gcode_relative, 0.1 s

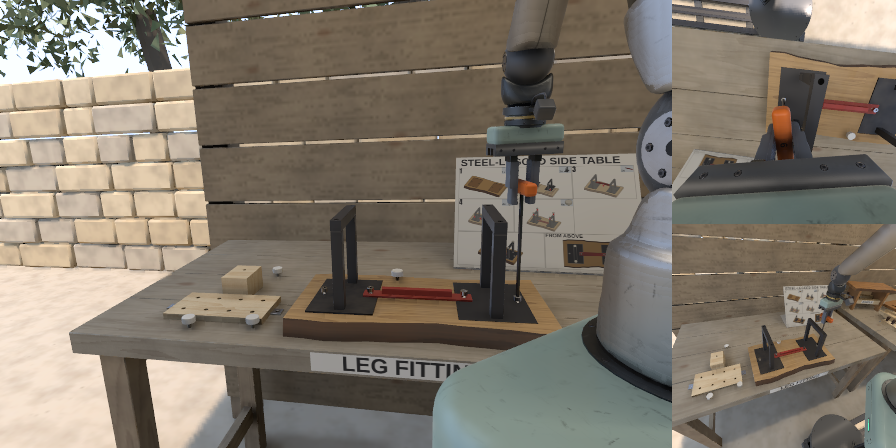R 399 -239 227, 0 -1 -100, 49 87 -1, 19. Camera -85 379 355, 86 -45 -22, -47 -88 -4

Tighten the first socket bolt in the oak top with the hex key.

G91 G1 X-0.1 Y0.0 Z3.0 A-0.1 B-0.4 C1.9 S9.9
